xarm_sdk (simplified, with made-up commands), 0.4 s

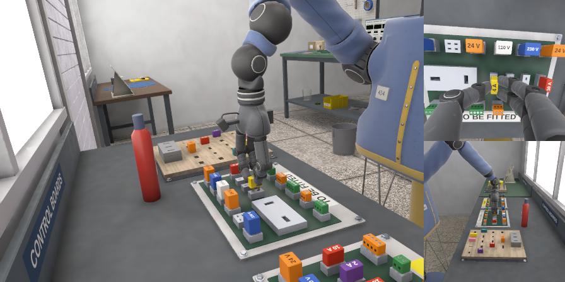R 682 151 1007, 0 -5 -100, 4 -100 5, 8, tips 0 -16 176, 15 15 178, -15 15 178. Base. Camera 932 838 1330, -21 -93 -30, -96 25 -11
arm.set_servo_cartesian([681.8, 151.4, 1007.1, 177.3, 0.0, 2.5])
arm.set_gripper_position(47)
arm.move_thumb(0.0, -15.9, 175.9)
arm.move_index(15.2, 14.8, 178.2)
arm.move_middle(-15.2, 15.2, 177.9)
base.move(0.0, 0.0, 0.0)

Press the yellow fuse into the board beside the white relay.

arm.set_servo_cartesian([681.5, 151.7, 1000.7, 177.3, 0.0, 2.5])
arm.set_gripper_position(0)
arm.move_thumb(0.0, 9.8, 162.7)
arm.move_index(15.2, -6.5, 168.4)
arm.move_middle(-15.2, -5.4, 168.3)
